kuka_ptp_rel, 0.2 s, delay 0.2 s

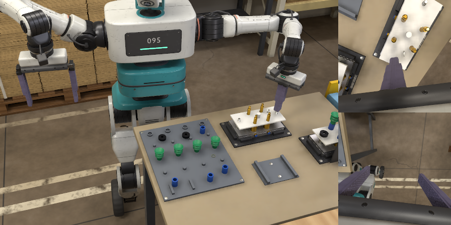R joints -11 127 29 106 -51 93 -150, 370 -348 256, 0 0 -100, 0 -100 0, 128. L joints 107 94 -96 119 -86 100 -23, 322 444 89, 0 0 -100, -74 -67 0, 0. Torso joints 341. Base. Camera 1365 -159 991, -76 14 -64, 17 99 1

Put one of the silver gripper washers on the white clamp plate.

R: PTP_REL {A1 -0.02, A2 0.05, A3 0.03, A4 0.00, A5 0.03, A6 -0.01, A7 0.03}
L: PTP_REL {A1 -0.14, A2 -0.61, A3 0.38, A4 1.09, A5 0.53, A6 0.02, A7 -1.76}
L: GRIP(38.0)
